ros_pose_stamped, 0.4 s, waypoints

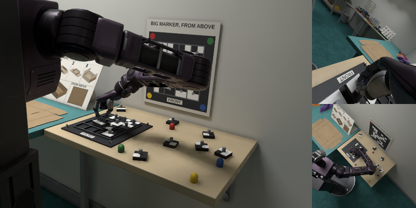R 368 -78 69, -7 14 -99, -3 99 14, 6, tips 13 30 104, 20 48 105, 6 49 105, -9 34 50, -18 34 45. Base. Camera -483 -465 404, 94 21 -28, 23 -97 6
pose: {position: {x: 0.3679, y: -0.0778, z: 0.0694}, orientation: {x: 0.019, y: -0.997, z: -0.069, w: 0.036}}
gripper: {position: 0.0057}
thumb: {thumb_x: 0.0128, thumb_y: 0.0301, thumb_z: 0.1044}
index: {index_x: 0.0198, index_y: 0.0482, index_z: 0.1051}
middle: {middle_x: 0.0055, middle_y: 0.0486, middle_z: 0.1048}
ring: {ring_x: -0.0086, ring_y: 0.0344, ring_z: 0.0502}
little: {little_x: -0.0177, little_y: 0.0336, little_z: 0.0454}
base: {forward: 0.0000, left: 0.0000, turn_left: 0.000}

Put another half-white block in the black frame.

pose: {position: {x: 0.3674, y: -0.0720, z: 0.0579}, orientation: {x: 0.011, y: -0.996, z: -0.075, w: 0.036}}
gripper: {position: 0.0000}
thumb: {thumb_x: 0.0129, thumb_y: 0.0362, thumb_z: 0.1023}
index: {index_x: 0.0192, index_y: 0.0458, index_z: 0.1044}
middle: {middle_x: 0.0054, middle_y: 0.0459, middle_z: 0.1036}
ring: {ring_x: -0.0088, ring_y: 0.0346, ring_z: 0.0502}
little: {little_x: -0.0170, little_y: 0.0331, little_z: 0.0456}
base: {forward: 0.0001, left: -0.0001, turn_left: 0.000}
